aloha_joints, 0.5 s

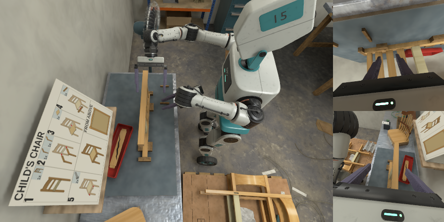R joints 93 7 -67 59 -68 78 -44, 531 127 1162, -9 71 -70, 99 13 0, 128. L joints 99 -5 -134 115 -140 88 -34, 468 39 884, 80 12 -59, -15 99 1, 54. Torso joints 389. Base. Camera 415 634 1897, 2 -47 -88, -99 -12 4
[1.729, -0.085, -2.332, 2.007, -2.449, 1.536, -0.598, 0.42, 1.619, 0.121, -1.167, 1.025, -1.187, 1.364, -0.768, 1.00, 0.389, 0.000, 0.000, 0.000]

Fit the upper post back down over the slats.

[1.729, -0.085, -2.332, 2.007, -2.449, 1.536, -0.597, 0.42, 1.623, 0.121, -1.164, 1.021, -1.182, 1.371, -0.769, 1.00, 0.389, 0.000, 0.000, 0.000]
